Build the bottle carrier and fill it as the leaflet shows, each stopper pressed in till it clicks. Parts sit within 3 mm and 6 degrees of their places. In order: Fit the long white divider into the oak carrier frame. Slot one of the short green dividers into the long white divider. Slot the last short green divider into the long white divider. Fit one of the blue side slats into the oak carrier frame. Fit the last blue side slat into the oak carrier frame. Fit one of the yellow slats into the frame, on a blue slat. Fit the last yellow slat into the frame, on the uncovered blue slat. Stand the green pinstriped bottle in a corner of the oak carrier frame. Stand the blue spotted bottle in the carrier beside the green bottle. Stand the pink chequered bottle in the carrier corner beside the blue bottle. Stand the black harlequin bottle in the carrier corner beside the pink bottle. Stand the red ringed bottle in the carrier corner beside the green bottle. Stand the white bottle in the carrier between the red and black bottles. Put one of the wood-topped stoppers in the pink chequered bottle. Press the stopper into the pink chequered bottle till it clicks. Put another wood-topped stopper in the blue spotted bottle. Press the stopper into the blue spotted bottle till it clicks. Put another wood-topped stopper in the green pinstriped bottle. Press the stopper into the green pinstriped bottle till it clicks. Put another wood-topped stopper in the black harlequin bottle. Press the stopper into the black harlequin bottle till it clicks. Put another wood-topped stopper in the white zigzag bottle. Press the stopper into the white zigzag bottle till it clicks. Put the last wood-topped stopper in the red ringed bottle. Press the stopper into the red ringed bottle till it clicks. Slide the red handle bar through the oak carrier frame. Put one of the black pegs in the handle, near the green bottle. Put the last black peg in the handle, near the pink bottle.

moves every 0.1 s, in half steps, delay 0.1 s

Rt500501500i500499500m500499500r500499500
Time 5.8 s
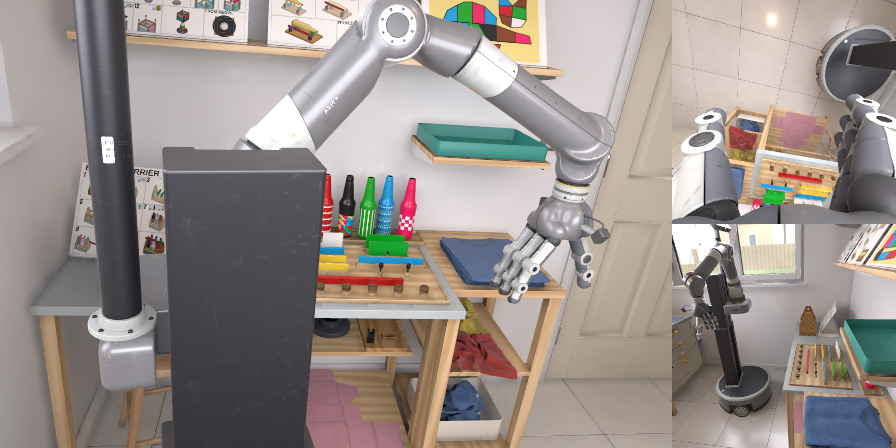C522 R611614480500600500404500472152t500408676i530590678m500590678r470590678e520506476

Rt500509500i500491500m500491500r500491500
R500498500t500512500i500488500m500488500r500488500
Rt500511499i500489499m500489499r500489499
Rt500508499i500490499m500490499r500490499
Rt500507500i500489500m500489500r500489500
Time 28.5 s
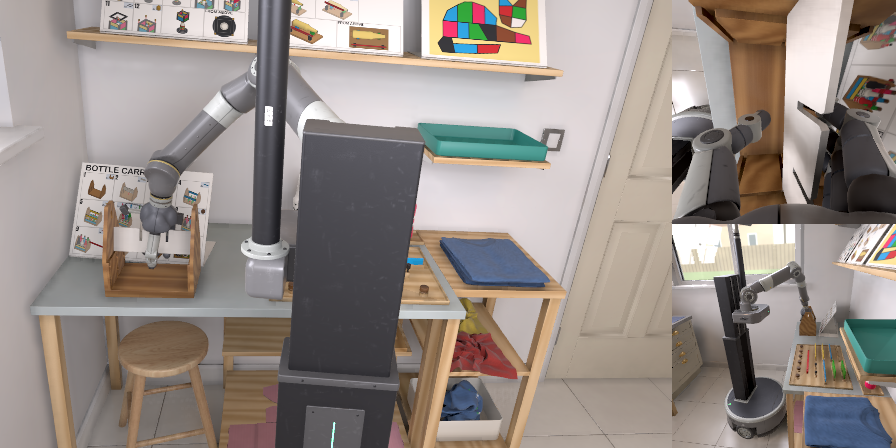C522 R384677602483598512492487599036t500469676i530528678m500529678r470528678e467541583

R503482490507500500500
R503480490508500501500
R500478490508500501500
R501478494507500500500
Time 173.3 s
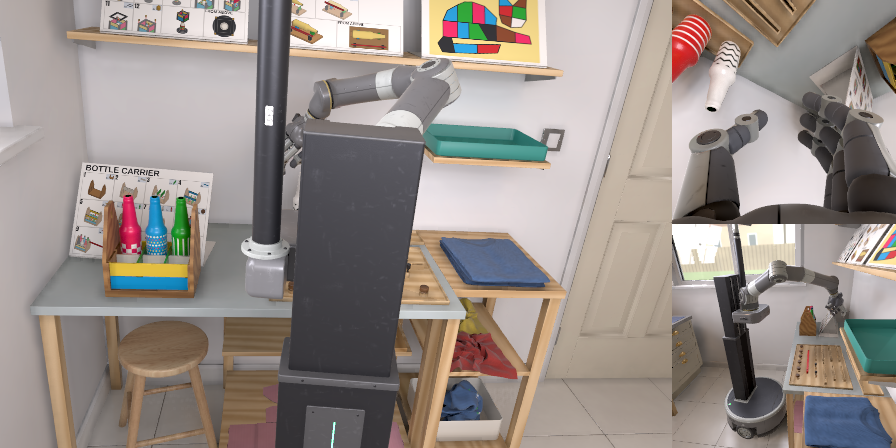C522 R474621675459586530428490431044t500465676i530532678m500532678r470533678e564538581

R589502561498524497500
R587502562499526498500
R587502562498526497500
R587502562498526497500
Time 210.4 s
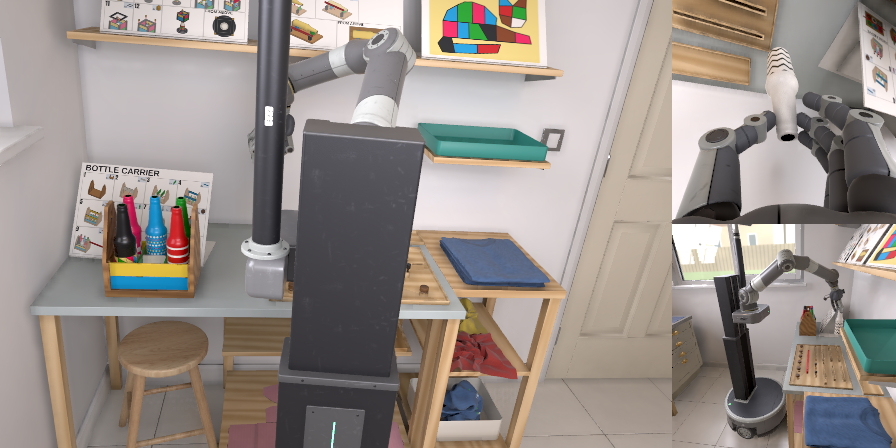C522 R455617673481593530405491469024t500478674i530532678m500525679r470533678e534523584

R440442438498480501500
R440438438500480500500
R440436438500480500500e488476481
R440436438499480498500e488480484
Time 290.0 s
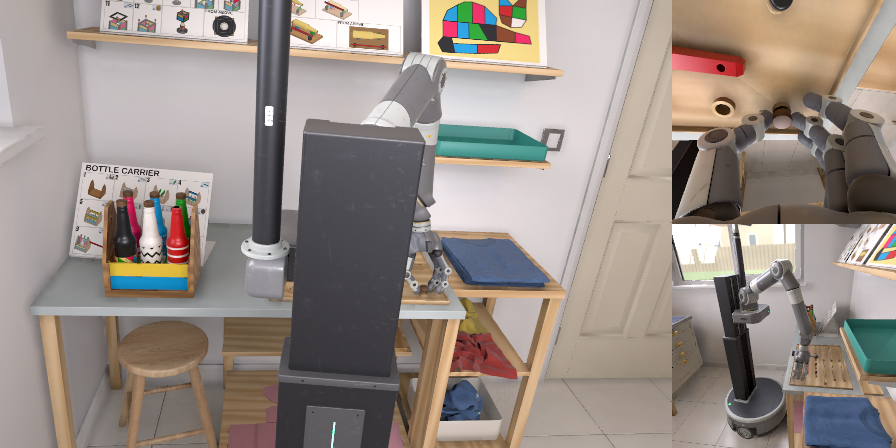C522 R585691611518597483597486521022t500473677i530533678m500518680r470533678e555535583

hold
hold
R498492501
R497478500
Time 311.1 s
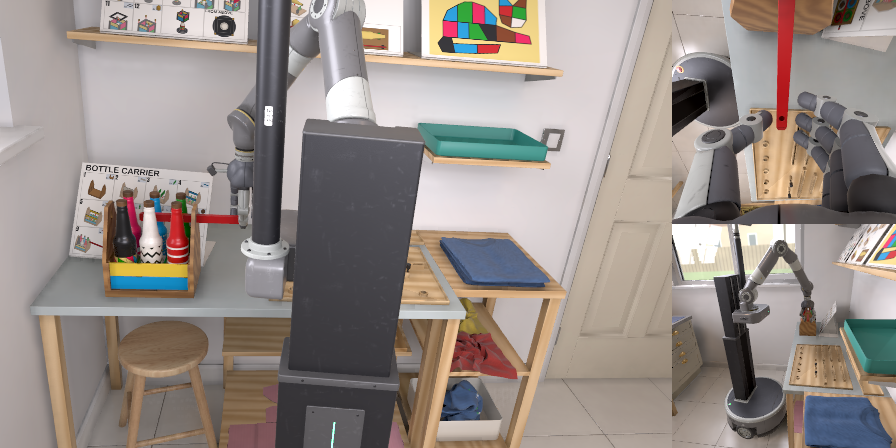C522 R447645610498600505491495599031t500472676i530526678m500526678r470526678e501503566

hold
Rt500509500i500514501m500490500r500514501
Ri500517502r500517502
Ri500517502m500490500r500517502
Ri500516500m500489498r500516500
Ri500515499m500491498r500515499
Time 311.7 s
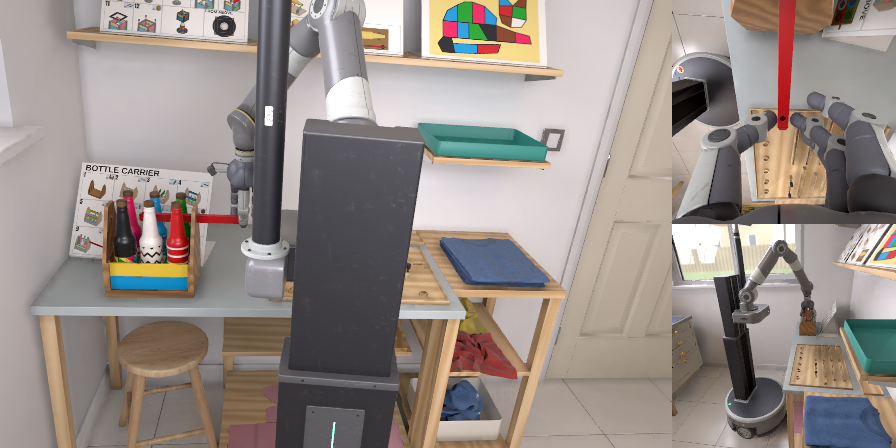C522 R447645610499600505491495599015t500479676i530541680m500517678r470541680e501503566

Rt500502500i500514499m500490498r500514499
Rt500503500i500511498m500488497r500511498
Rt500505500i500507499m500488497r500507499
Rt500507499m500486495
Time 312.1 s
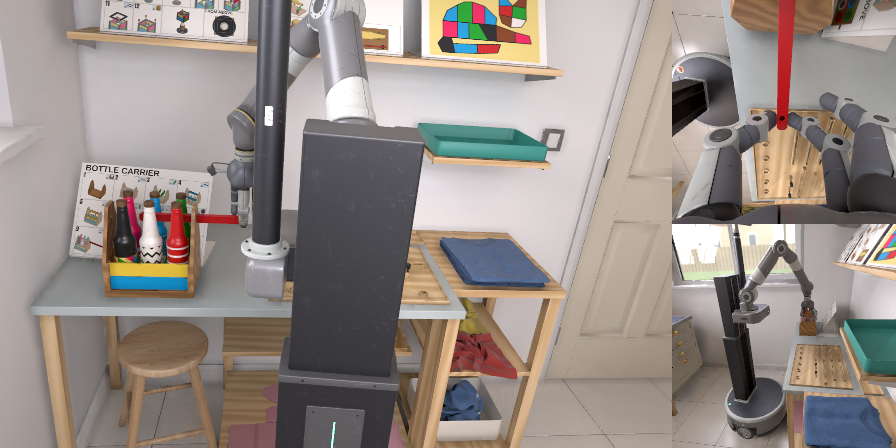C522 R447645610499600505491495599010t500479676i530557679m500512678r470557679e501503566

Rt500510498m500484493
Rt500512496
hold
hold
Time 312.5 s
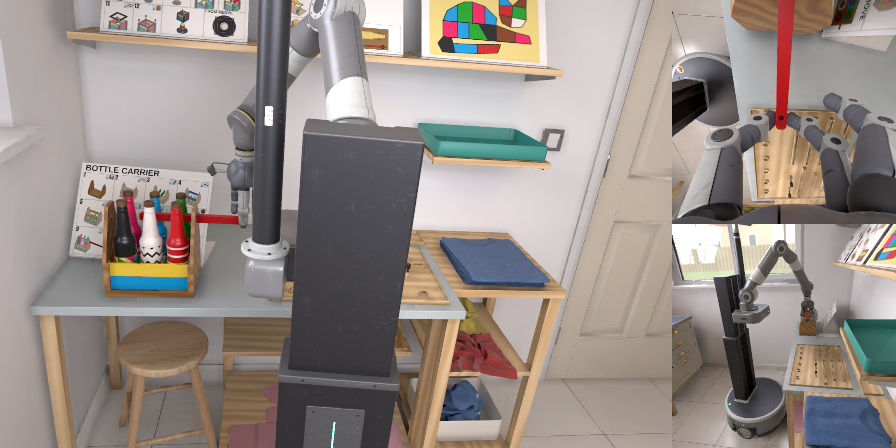C522 R447645610499600505491495599008t500479677i530560678m500511679r470560678e501503566

R489498498497500500500
R473498498496500498500
R456500495
R445500494
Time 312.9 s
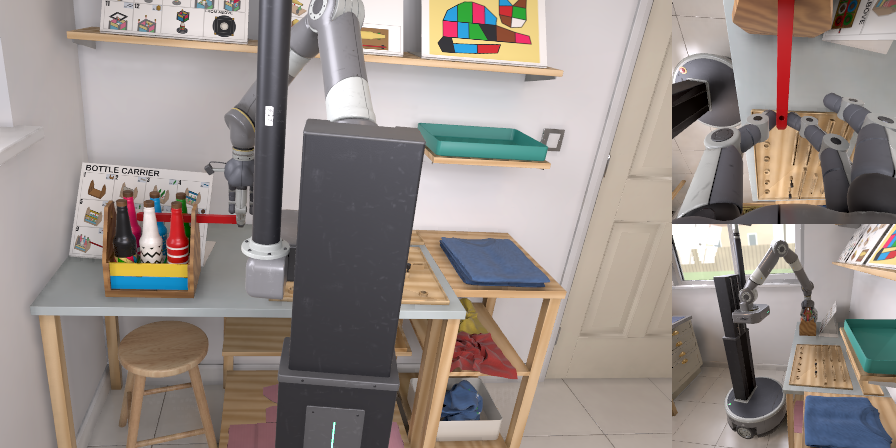C522 R444644610499600503491497599008t500480677i530560678m500511679r470560678e499504567

R442500494
R448502494
R466502498
R486500498t500502498m500496497
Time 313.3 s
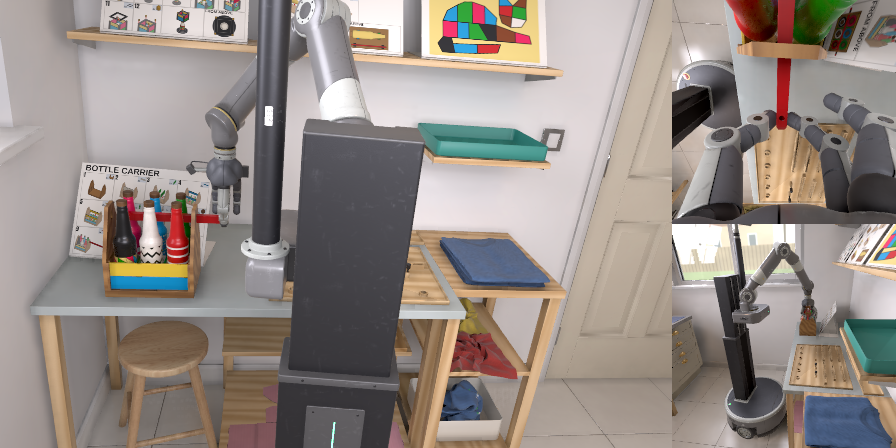C522 R432645609500600503491497600008t500480677i530560678m500511679r470560678e492507568

Rt500503497m500494496
Rt500505496m500492495
Rt500507496m500489494
Rt500509497m500486494
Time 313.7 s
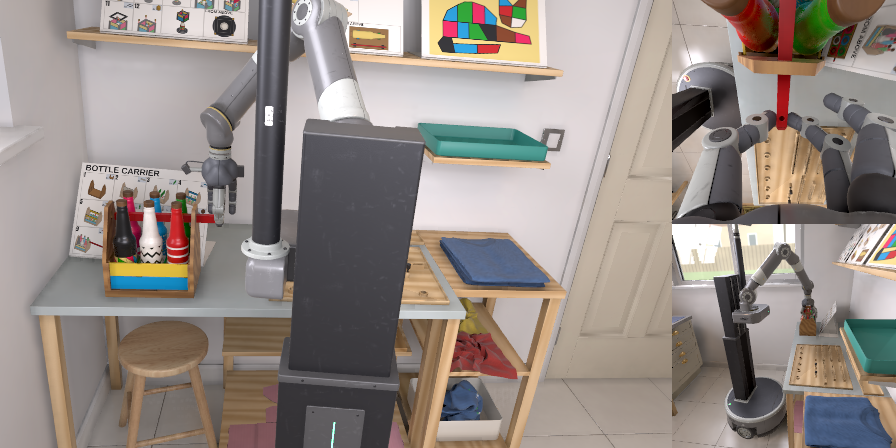C522 R430645609500600503491497600009t500479676i530560678m500512677r470560678e491508568

Rt500510498m500485494
R497498500
R494498499e504504505
R492498499
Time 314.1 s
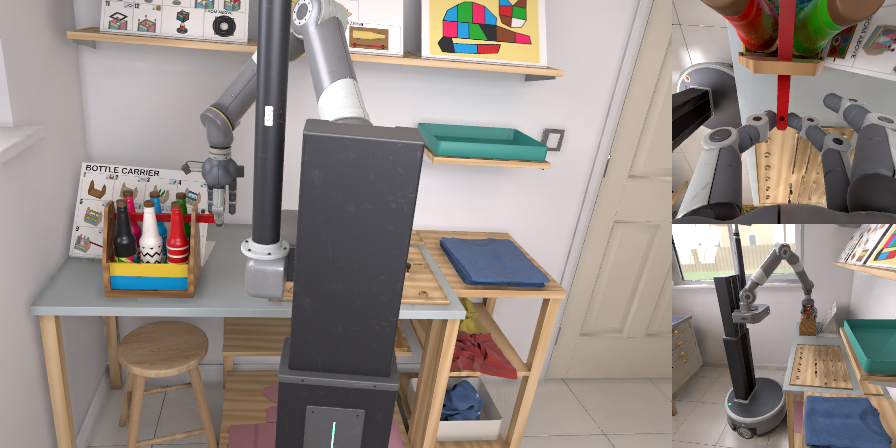C522 R430645609499600503491497600009t500480676i530560678m500512677r470560678e491508568

R492500499
R489500498
R486500498
R484500499
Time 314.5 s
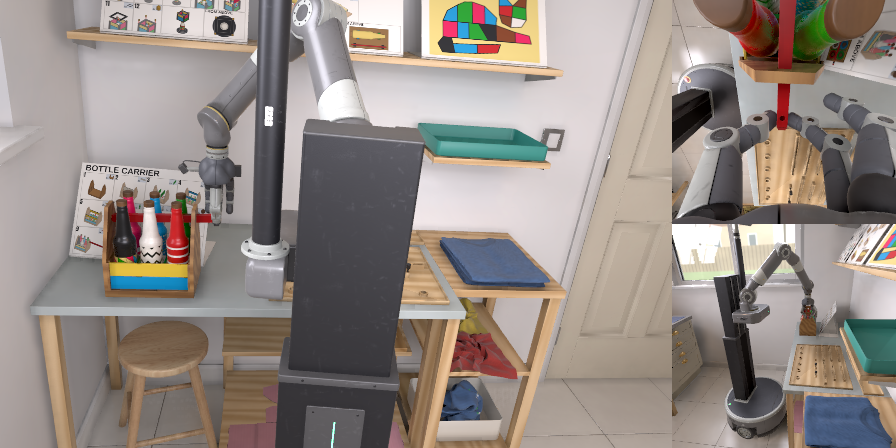C522 R428644608500600503491497600008t500480676i530560678m500512678r470560678e491508569

R479500499
R472500496
R469500496
R468500497
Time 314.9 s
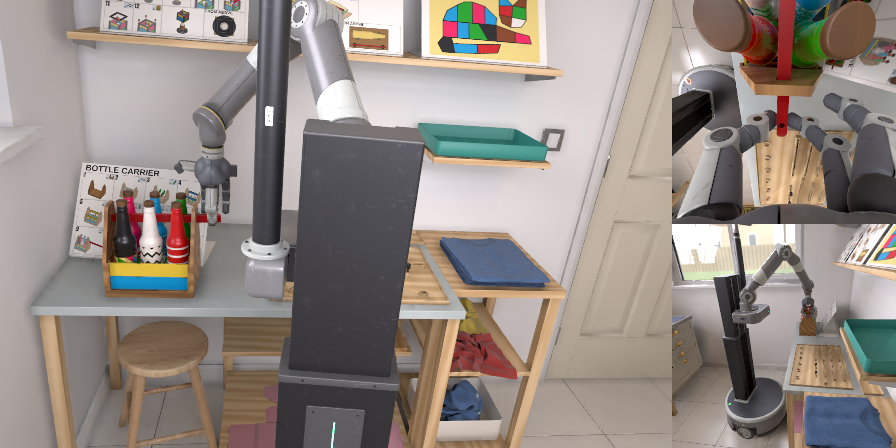C522 R425645608500600503491497600009t500480676i530560678m500512677r470560678e489510569

R468498497
R476498498
R487498500
R494500499
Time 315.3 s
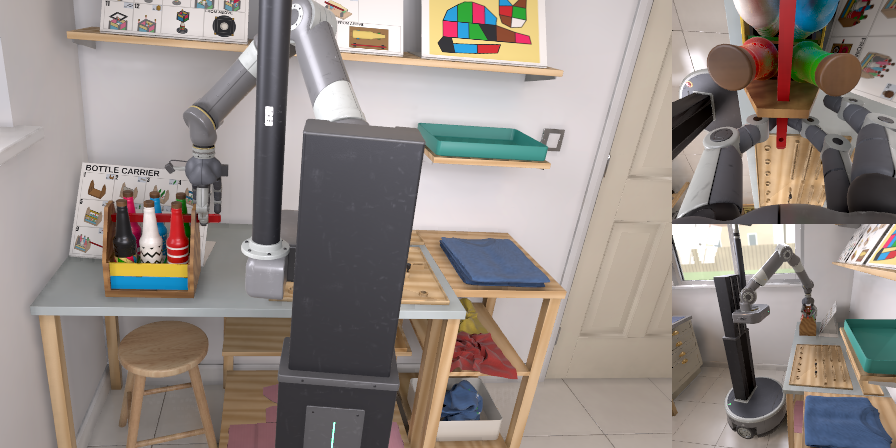C522 R419645608500600503491497600009t500480676i530560678m500512677r470560678e485511570

hold
hold
R504498499
R514498502
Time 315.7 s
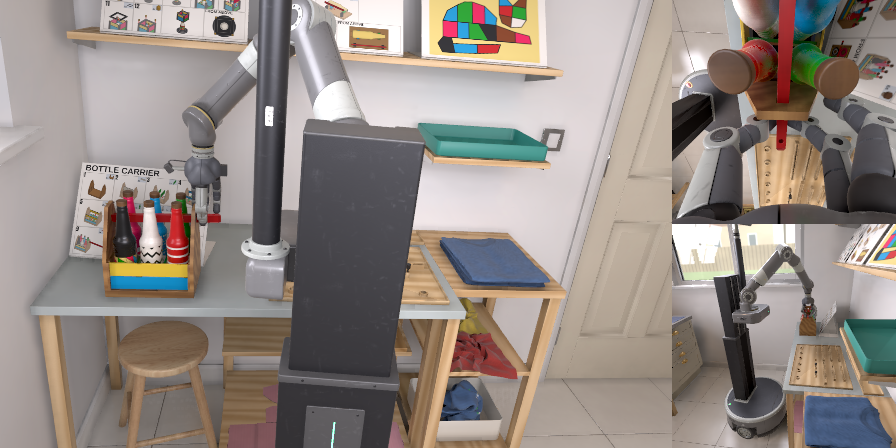C522 R419645608500600503491497600008t500480676i530560678m500512677r470560678e485511570

R525498503
R534500505
R544500505500502500500
R549500505
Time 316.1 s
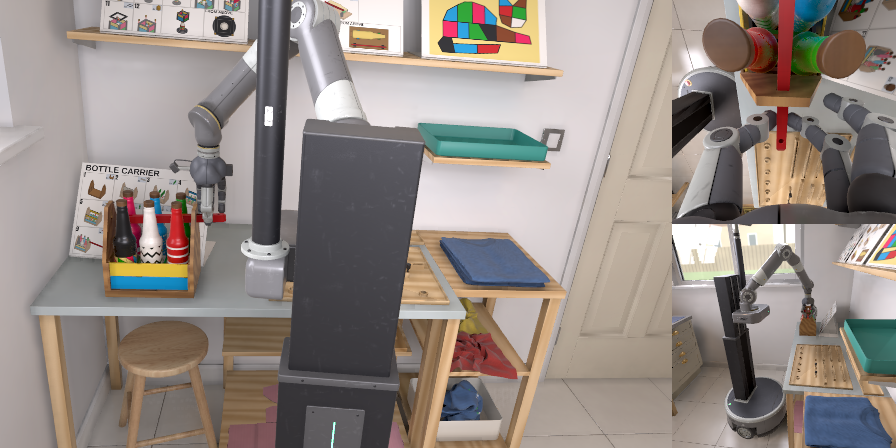C522 R424644608499600503491497600008t500480676i530560678m500512677r470560678e488509569

R549498505
R545500506
R535500503
R523500500
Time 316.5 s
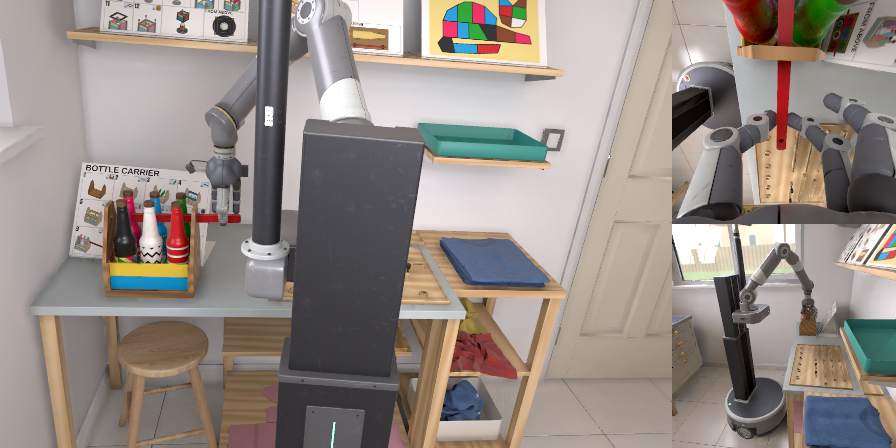C522 R434644609499600503491497600008t500480676i530560678m500512677r470560678e494506568

R510500500
R506500501
hold
hold
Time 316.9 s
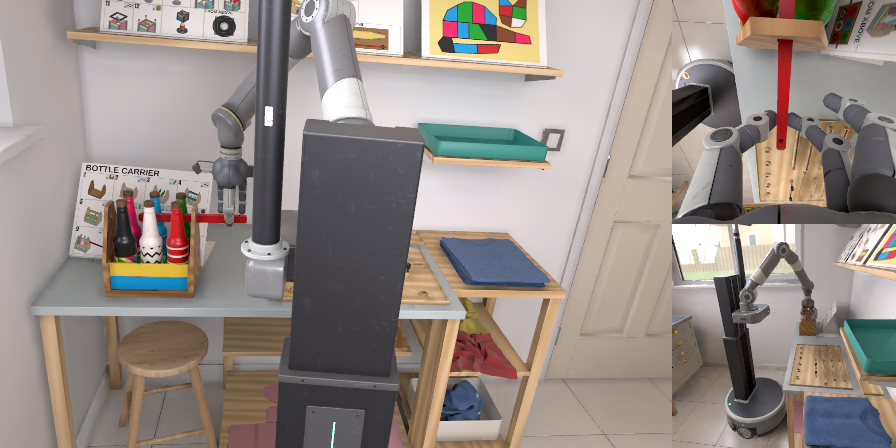C522 R437644609499600503491497600008t500480676i530560678m500512677r470560678e496506567

hold
Rt500488500m500509500
Rt500484499m500508499
Rt500486498
Rt500490499m500510500
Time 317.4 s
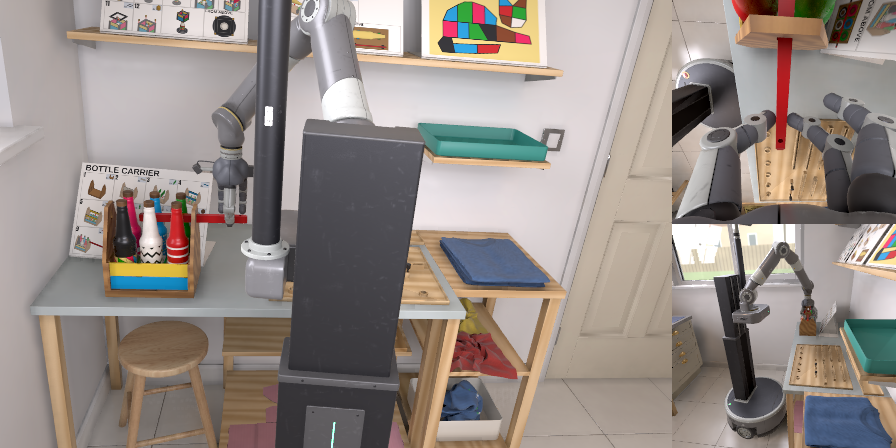C522 R437644609499600503491497600019t500474676i530560678m500516677r470560678e496506567

Rt500499500m500509501
Rt500504501m500507501
R500500500m500503501
Rt500504501
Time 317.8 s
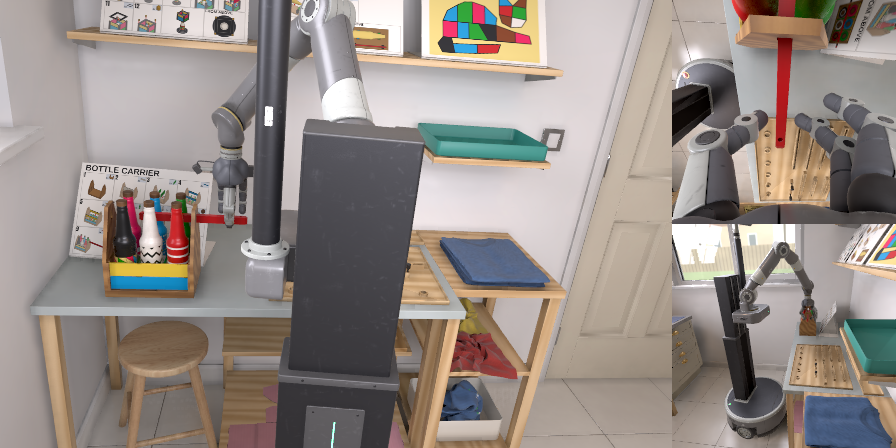C522 R437644609499600503491497600036t500467675i530560678m500526677r470560678e496506567

Rt500503500
hold
hold
R517498502
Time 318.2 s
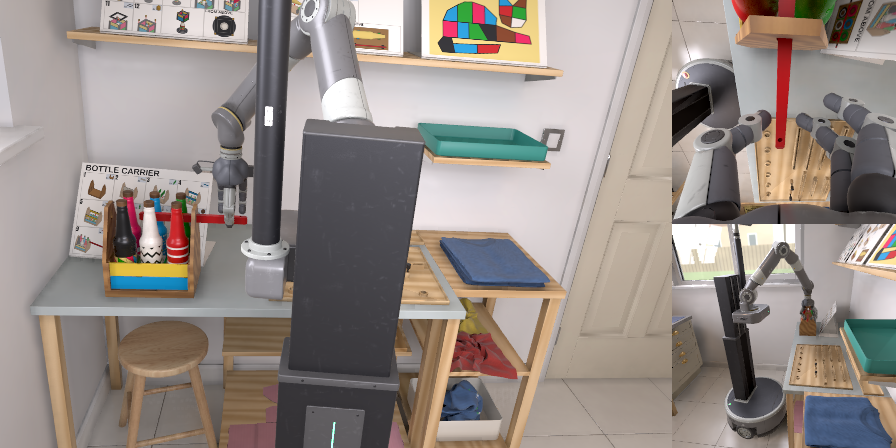C522 R437644609499600503491497600033t500471676i530560678m500527678r470560678e496506567

R534498505502500499500
R541498504503500498500
R537496502503500498500
R524498502
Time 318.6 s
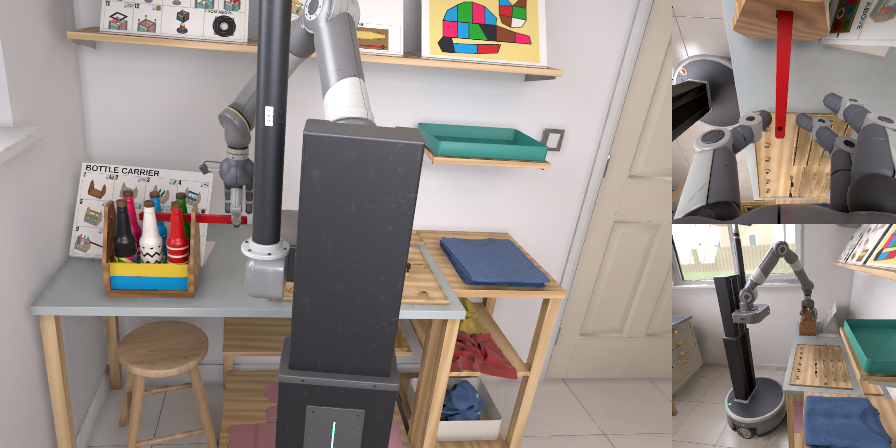C522 R443644610500600505491496600032t500471676i530560678m500527678r470560678e498504566

hold
R503500500
hold
hold
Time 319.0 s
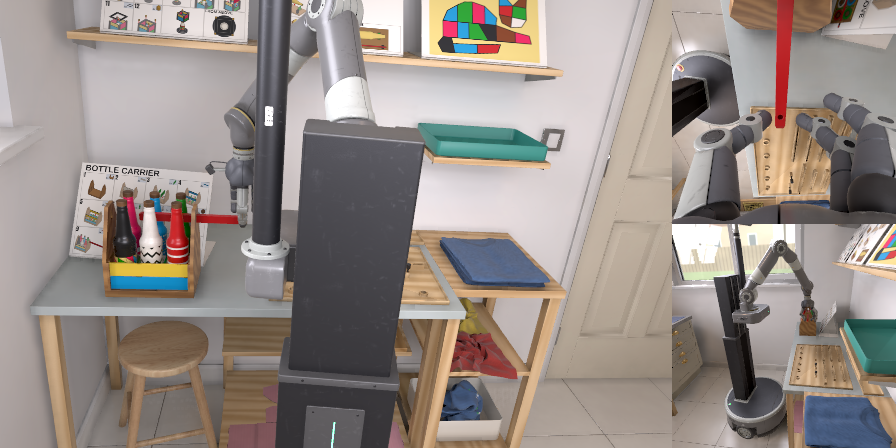C522 R446644611501600505491495599032t500471676i530560678m500527678r470560678e499503565

Rt500510500m500491501
hold
Rm500490500
Rm500488498
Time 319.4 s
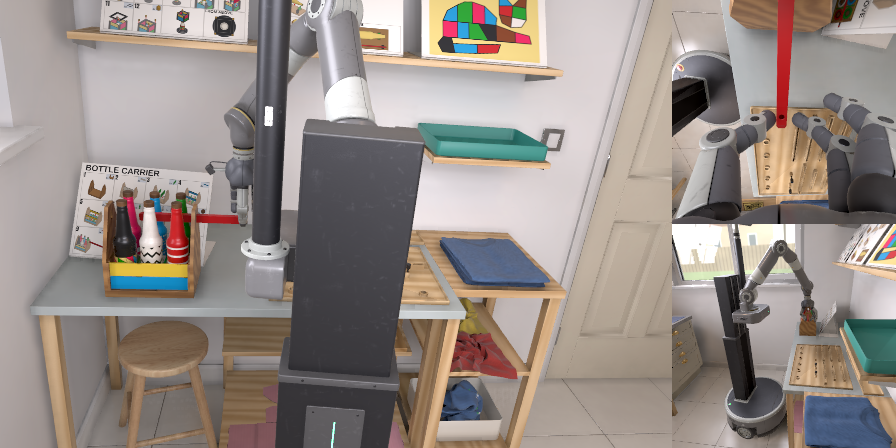C522 R447644610501600505491495600018t500478676i530560678m500520679r470560678e499503565

Rm500489498
hold
Rt500503500m500488497
Rt500504499m500486495
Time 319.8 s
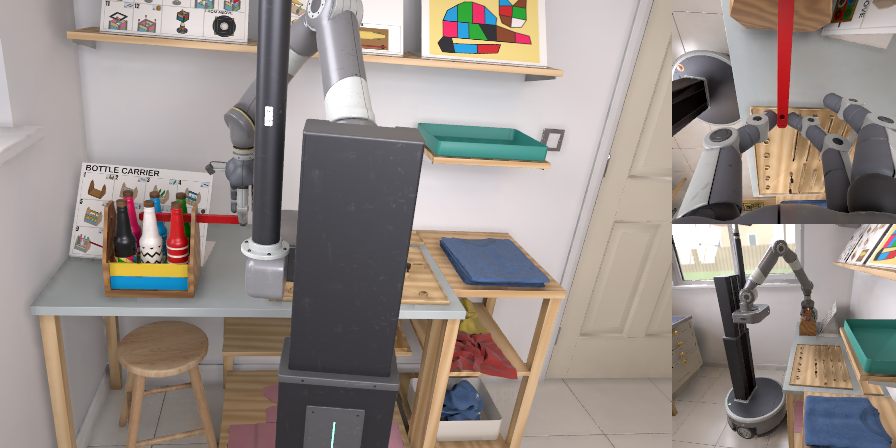C522 R447644610501600505491495600010t500479676i530560678m500513678r470560678e499503565

Rt500506499m500485494
Rt500509498m500483492
Rt500512496
Rt500514495
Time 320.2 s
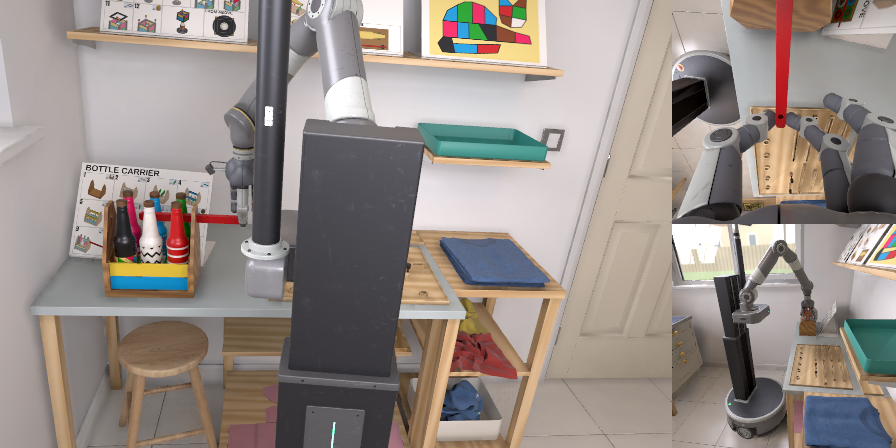C522 R447644610501600505491495600009t500479677i530560678m500511678r470560678e499503565

R497500500499500498500
R487498500493500498500
R473498501489500498500
R459500499490500500500e489522526
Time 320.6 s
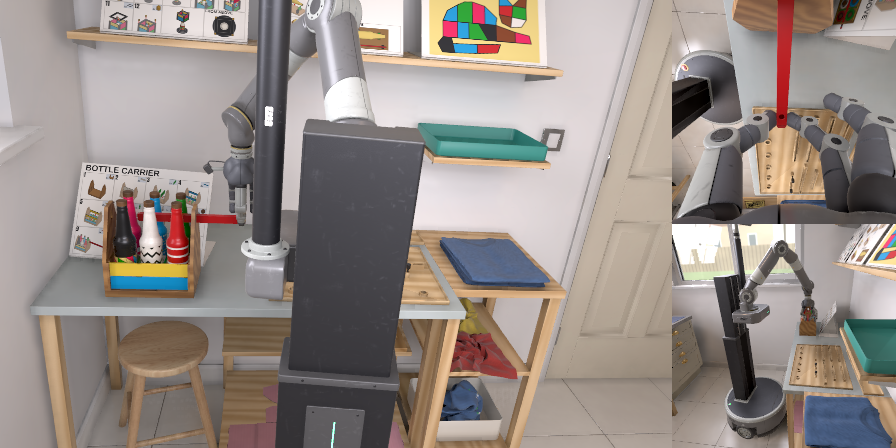C522 R445643610502600502491498600008t500480677i530560678m500511678r470560678e499504566

R446502496e479520519
R442502494e470516510
R448500494e472514506
R468500497e482508503
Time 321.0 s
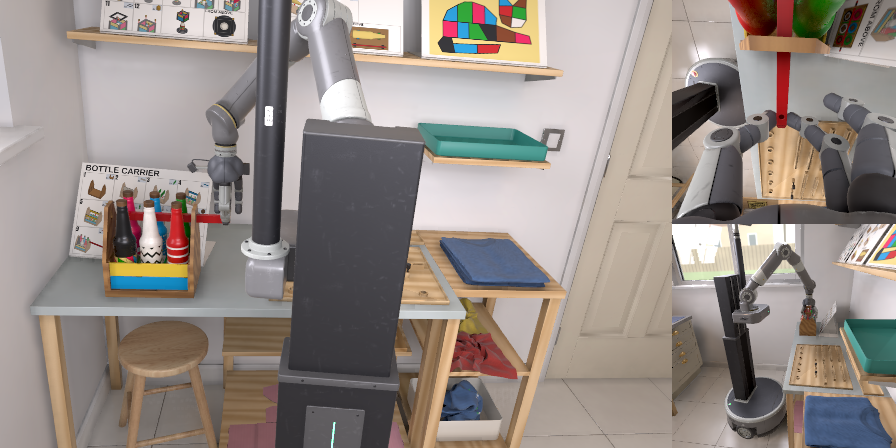C522 R433644609502600498491502600008t500480677i530560678m500511678r470560678e494508570

R489500498e494502502
hold
hold
hold
R497500500
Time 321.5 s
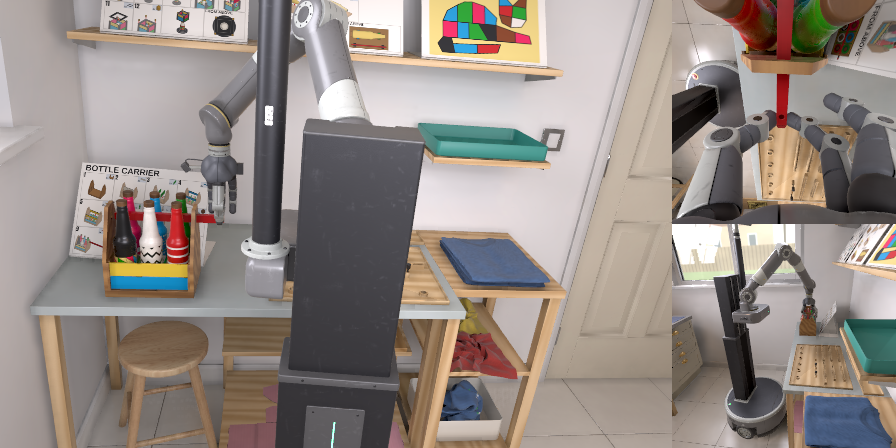C522 R430644609502600499491502600008t500480677i530560678m500511678r470560678e492509571

R493500500
R490500500
R490500497
R490500497t500502499m500496498
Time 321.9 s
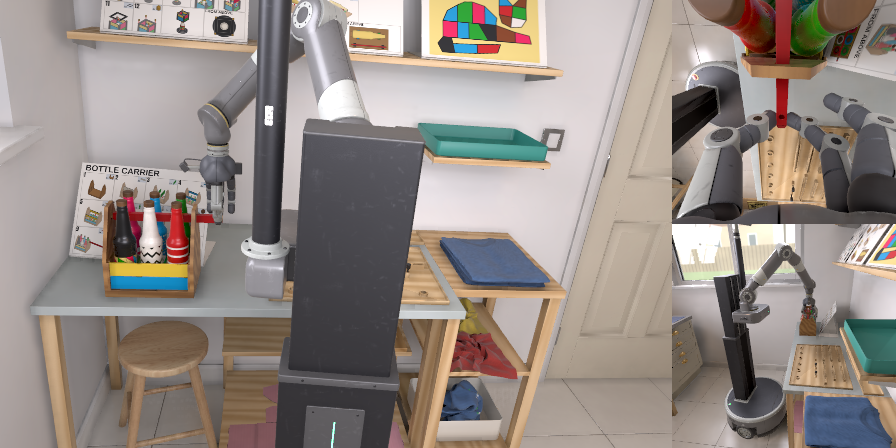C522 R429644609502600499491502600008t500480677i530560678m500511678r470560678e491510571

R487500500t500503498m500493496
R484500499t500505498m500491495
R483500498t500507497m500488494
R479500499t500509496m500485493
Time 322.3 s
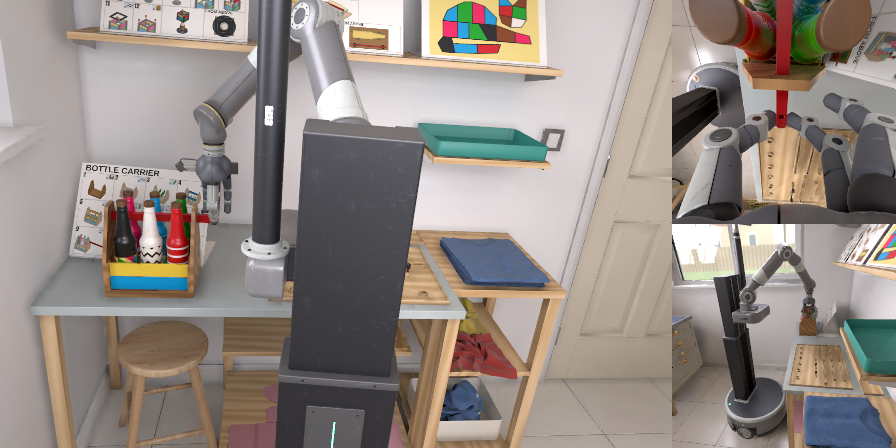C522 R426644609502600498491502600009t500479676i530560678m500512678r470560678e489510571

R475500497t500511496m500484493
R472500496
R473498498
R483498498
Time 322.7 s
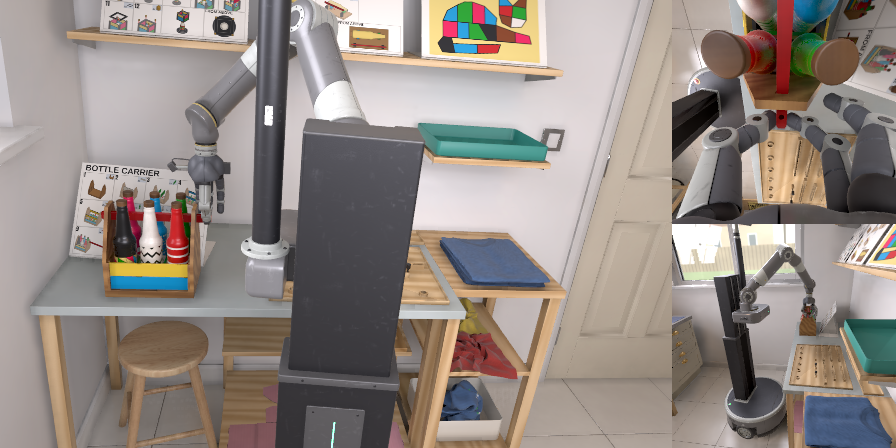C522 R421644608502600498491502600008t500479676i530560678m500511677r470560678e486512572

R493500500
hold
hold
Rt500490500m500509500
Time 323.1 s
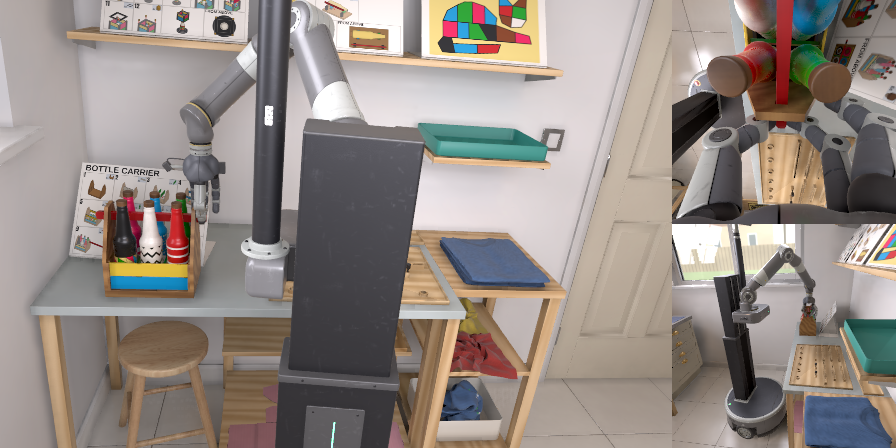C522 R418644608502600498491502600008t500479676i530560678m500511677r470560678e485513572

Rt500483499m500508499
hold
Rt500489499m500509499
Rt500501500m500510501
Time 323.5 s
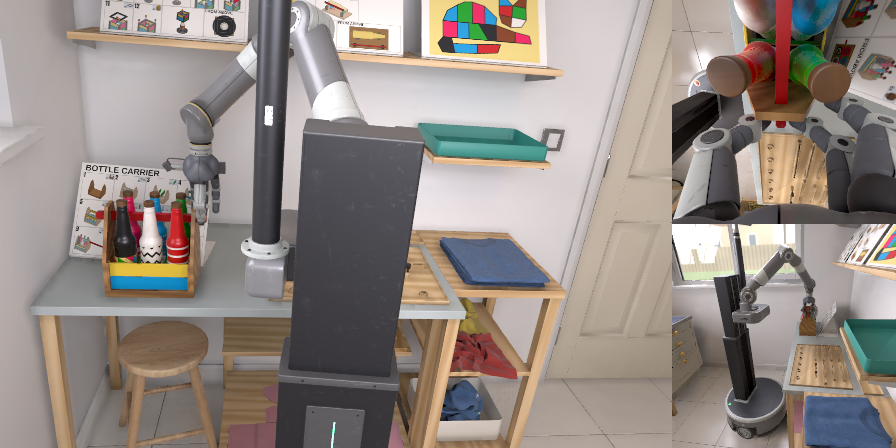C522 R418644608502600499491502600027t500468675i530560678m500518676r470560678e485513572

Rt500506501m500507502
hold
hold
hold
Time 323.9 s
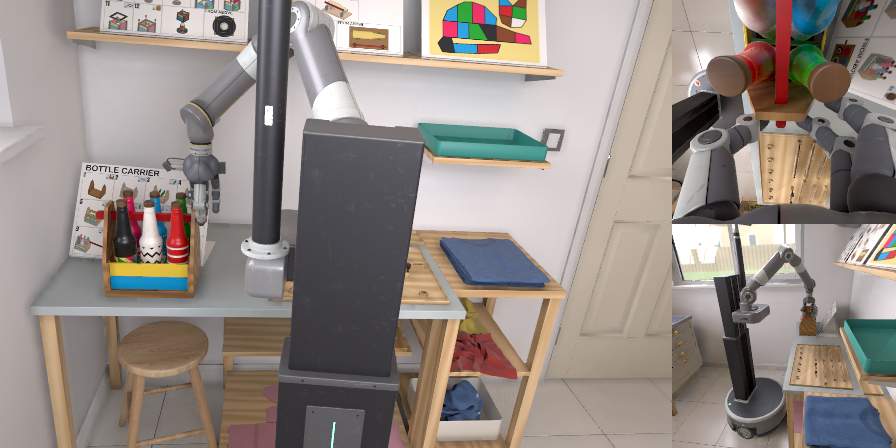C522 R418644608502600499491502600034t500469676i530560678m500526678r470560678e485513572

hold
Rt500501500
hold
R502496499
R502476499
R503454500
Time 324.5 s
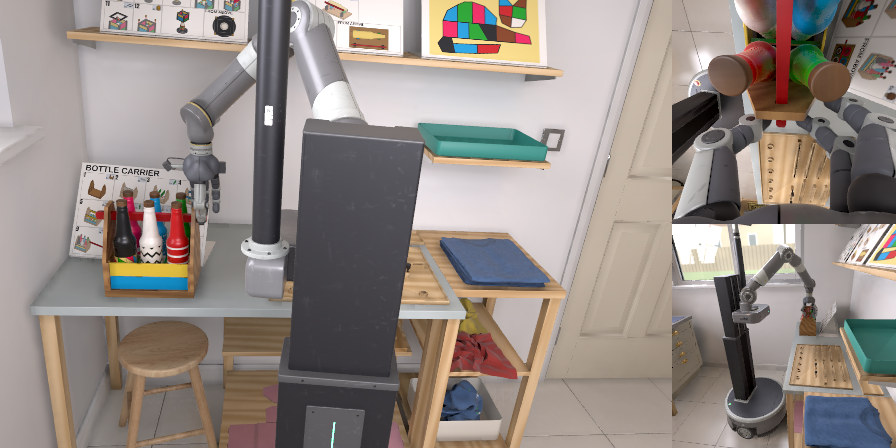C522 R418643608502600498491502600032t500471676i530560678m500526678r470560678e485513572

R524448505
R551458511502500499500
R579480518
R597504522501500502500e557480492
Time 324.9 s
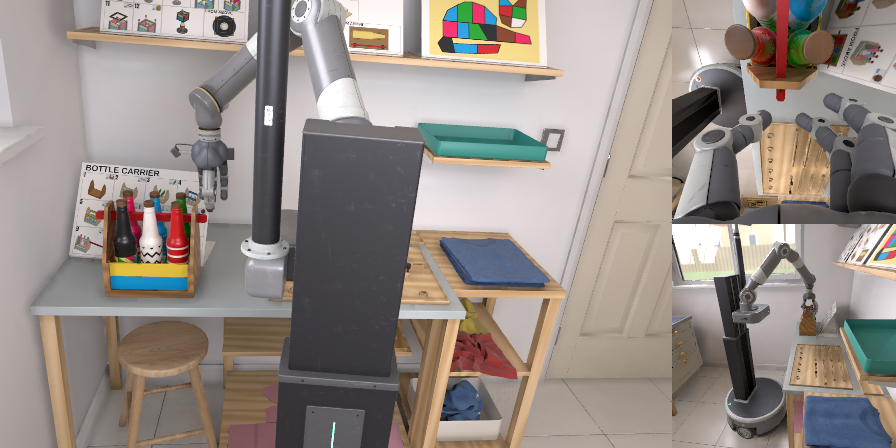C522 R426633610502600500491500600032t500471676i530560678m500526678r470560678e490506567

R605518523e559486498
R607522525e552490498
R603526523502500499500e546492501
R603528523
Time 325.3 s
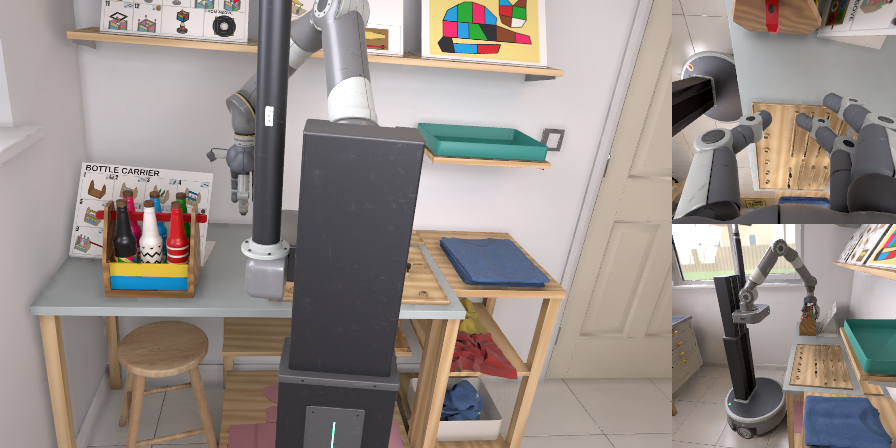C522 R449637615501600500491500600032t500471676i530560678m500526678r470560678e503503565

R604528521
R603530523
R603530523502500499500
R603532523
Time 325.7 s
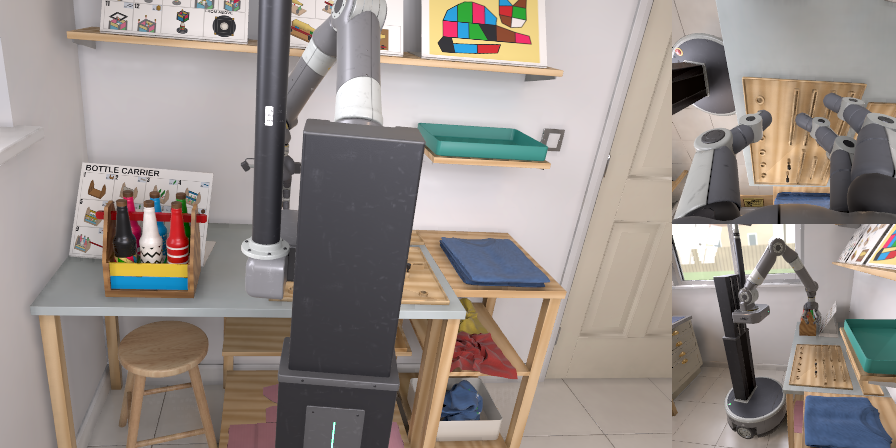C522 R472644620501600501491499600032t500471676i530560678m500526678r470560678e512502566

R600530522503500500500
R603532523
R601532521
R600532522e555520513
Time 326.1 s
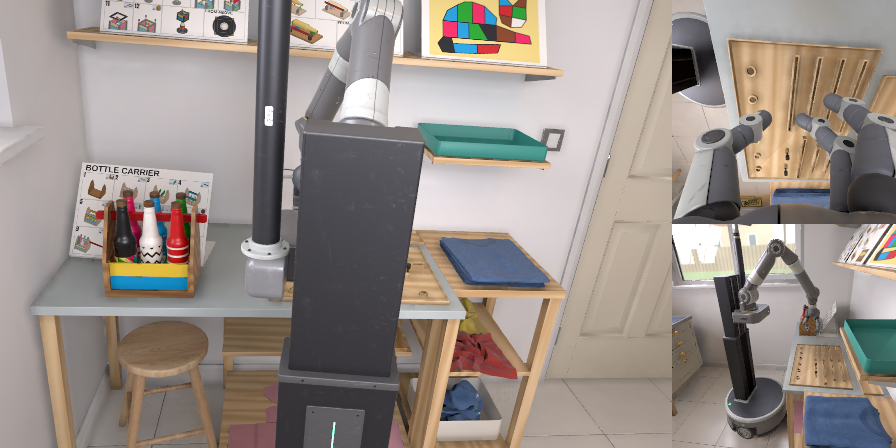C522 R495651624501600502491498600032t500471676i530560678m500526678r470560678e522504568

R601530524503500500500
R603532523
R601534521
R599536521502500499500
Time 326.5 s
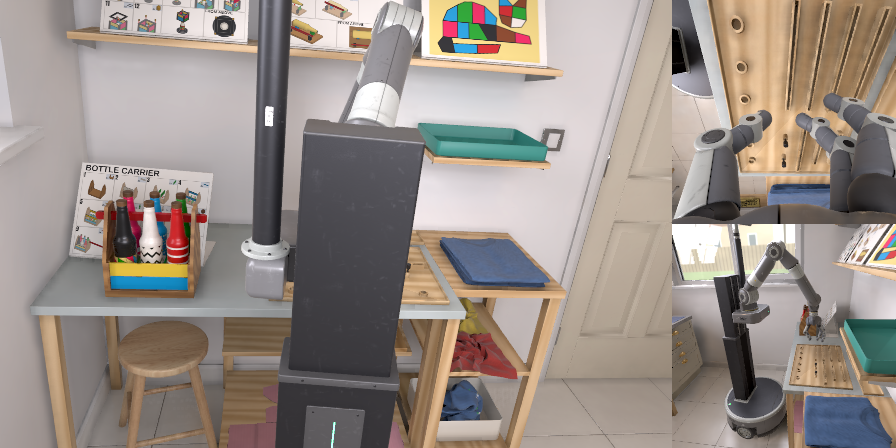C522 R518658629500600503491497600032t500471676i530560678m500526678r470560678e535509571

R600536522
R600540522503500500500
R596546520
R590550519
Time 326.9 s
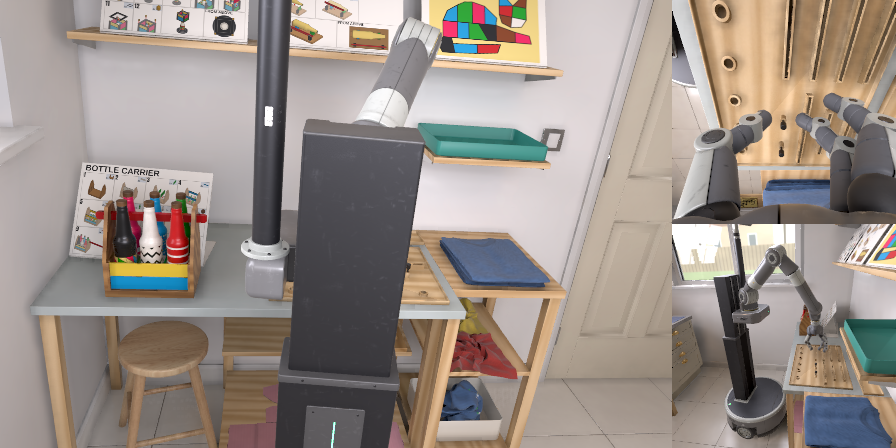C522 R540667634500600504491496599032t500471676i530560678m500526678r470560678e547517574

R569554515
R546554511503500498500
R521534504
R506512501
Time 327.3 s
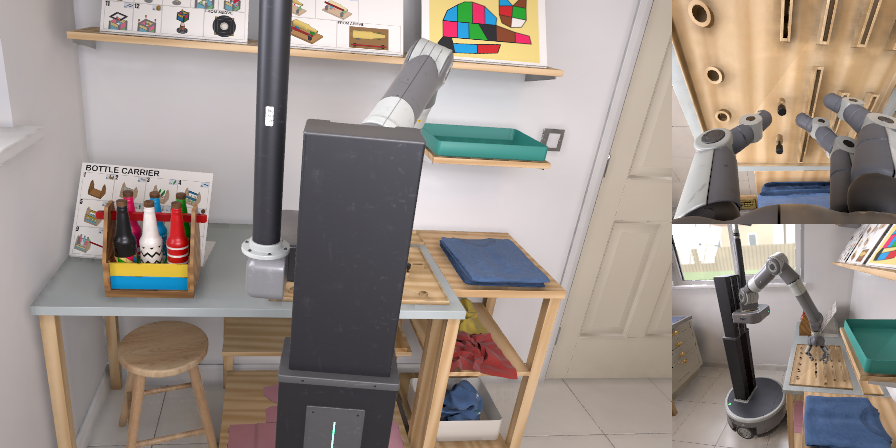C522 R553679637501600505491495599032t500471676i530560678m500526678r470560678e556527578

hold
hold
hold
R497516500500498500500
R498530501499498498500e501522514
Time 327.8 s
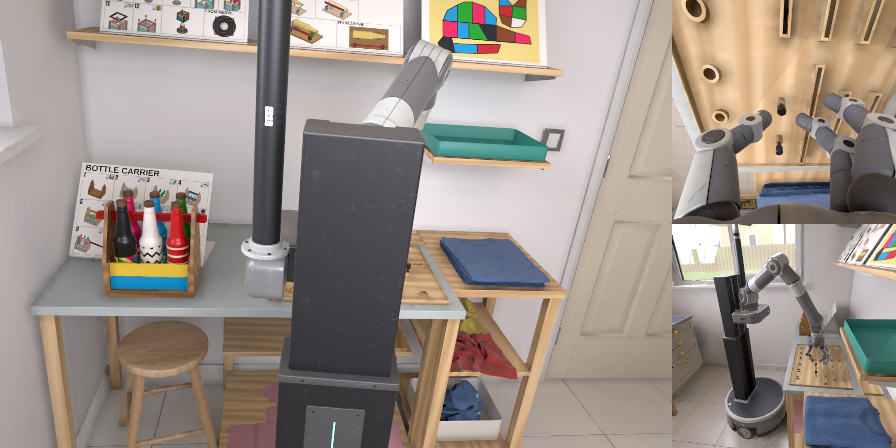C522 R554679637501600505491495599032t500471676i530560678m500526678r470560678e556528579

R500534500e501524517
R500530500502500499500e498520514
R500518500
hold
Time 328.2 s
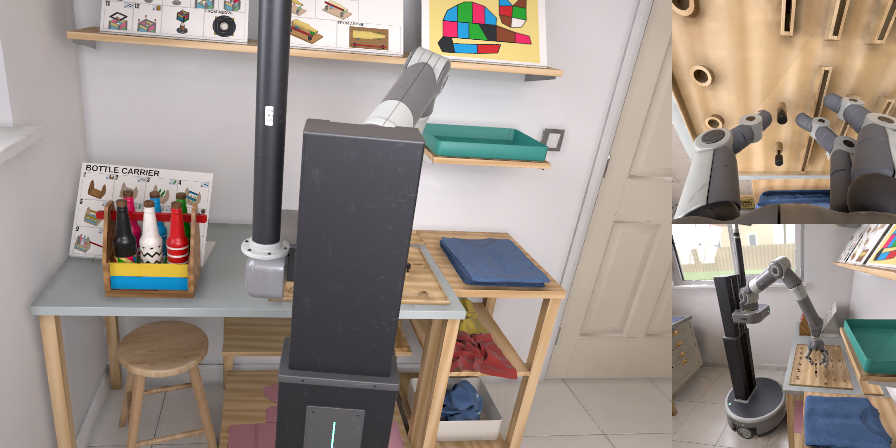C522 R554686637502600505490495599032t500471676i530560678m500526678r470560678e557533582

hold
hold
Rt500510500i500497500m500490500r500497500
hold
Ri500497500m500490500r500497500
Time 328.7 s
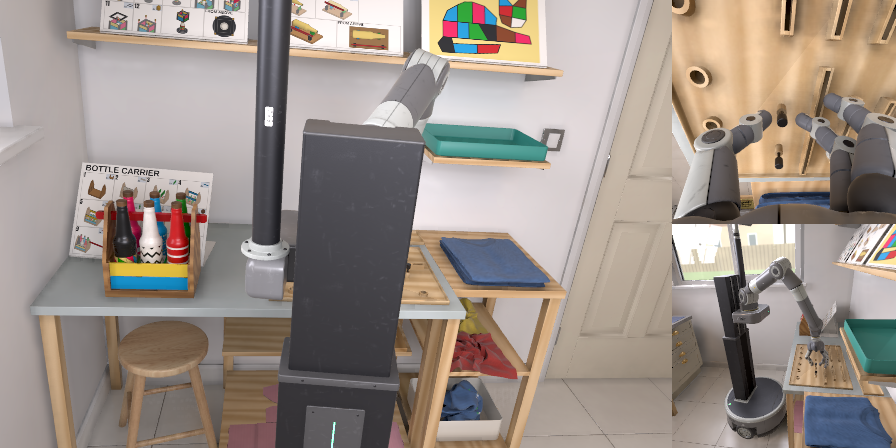C522 R553687637502600505490495599029t500472676i530560678m500525678r470560678e556533582

Rm500489499
Rm500491499
Rt500502500m500489498
Rt500504499m500486496
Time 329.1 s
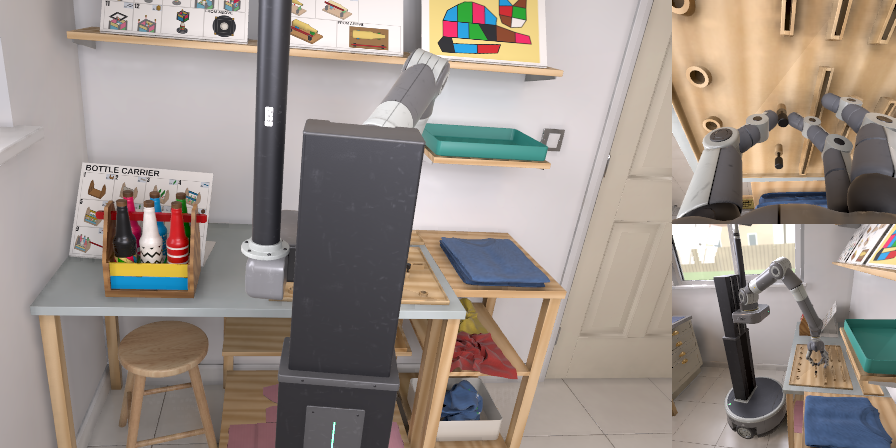C522 R554687637502600506490495599011t500480676i530557678m500514678r470557678e556533582

Rt500506498m500485494
Rt500508497m500483492
Rt500510496m500483492
Rt500513495
